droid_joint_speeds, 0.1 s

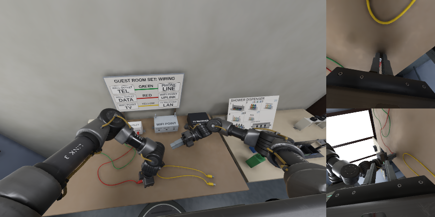R joints 46 40 -72 86 -47 38 -67, 429 -100 1010, -25 93 -28, 8 -27 -96, 26. L joints 72 -9 -132 98 -67 -15 -58, 306 82 866, -5 25 -97, -98 -19 0, 7. Torso joints 922. Base. Camera 132 -9 1621, 71 -7 -70, -10 -99 0

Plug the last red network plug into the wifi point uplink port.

[-0.11, 0.02, 0.19, 0.19, -0.06, -0.32, 0.74, 0.73, 0.18, 0.04, 0.12, 0.30, -0.12, 0.05, 0.19, 1.00, 0.001, 0.000, 0.000, 0.00]
